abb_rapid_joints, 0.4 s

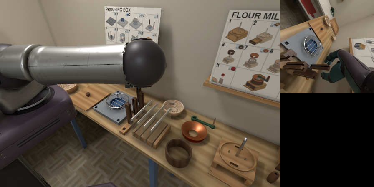R joints 63 87 65 102 -59 27 -86, 543 -5 221, 43 0 -90, 0 100 0, 34, tips 15 22 125, 24 71 126, 6 71 125, -10 40 66, -21 39 60. Torso joints 974. Base. Camera -16 -492 702, 63 51 -59, 59 -80 -6
MoveAbsJ [63.4,87.3,64.7,101.7,-58.6,27.1,-85.7], vmax, fine, tool0;
g_MoveTo 33.9;
Set_thumb [14.7,22.3,124.6];
Set_index [23.6,71.3,125.7];
Set_middle [6.4,71.1,125.1];
Set_ring [-10.0,40.3,65.8];
Set_little [-21.4,38.8,59.8];
Set_torso [973.6];
Set_base [0.0,0.0,0.0];

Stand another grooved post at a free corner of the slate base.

MoveAbsJ [73.0,86.9,61.8,109.6,-60.1,24.5,-88.7], vmax, fine, tool0;
g_MoveTo 34.1;
Set_thumb [14.9,21.8,124.6];
Set_index [23.6,71.4,125.7];
Set_middle [6.4,71.2,125.1];
Set_ring [-10.0,40.3,65.9];
Set_little [-20.7,38.9,59.1];
Set_torso [963.4];
